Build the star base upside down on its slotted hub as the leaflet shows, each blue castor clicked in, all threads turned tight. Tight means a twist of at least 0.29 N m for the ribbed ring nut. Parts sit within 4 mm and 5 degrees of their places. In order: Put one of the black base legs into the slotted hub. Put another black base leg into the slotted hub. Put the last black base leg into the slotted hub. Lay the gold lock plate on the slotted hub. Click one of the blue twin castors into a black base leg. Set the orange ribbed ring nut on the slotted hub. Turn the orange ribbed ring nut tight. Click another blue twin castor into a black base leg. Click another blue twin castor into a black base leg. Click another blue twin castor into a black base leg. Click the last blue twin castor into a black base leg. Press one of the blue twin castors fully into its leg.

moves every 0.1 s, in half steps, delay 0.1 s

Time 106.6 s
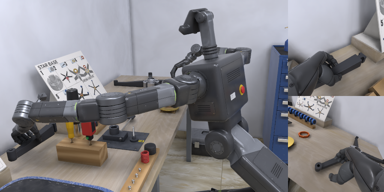C519 R553619695489595470401493515049t515515624i521579625m504579625r488579621l473582609e647580667 L383623503520588542590500456026t516474624i520432626m504433625r487435621l472436609e471577460

R501494445506474500500
R500494455503478500500
R501496466503484500500
R500498473503488500500
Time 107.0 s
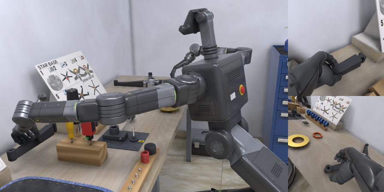C519 R552618684495596472400494497049t515515624i521579625m504579625r488579621l473582609e648579666 L383623503520588542590500456026t516474624i520432626m504433625r487435621l472436609e471577460

R501498484
R503496494500498500500
hold
R503498500
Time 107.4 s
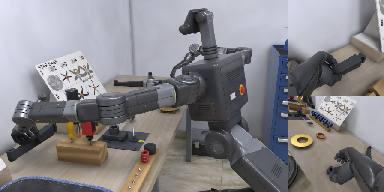C519 R552618682496596473400494493049t515515624i521579625m504579625r488579621l473582609e648579666 L383623503520588542590500456026t516474624i520432626m504433625r487435621l472436609e471577460

hold
R503492500 L503488500
R503476500e501488499 L503470500501500501500e501498501
R503456500500500503500e500478497 L504450498e503498503
R504448498e499476499 L504444496e502496507
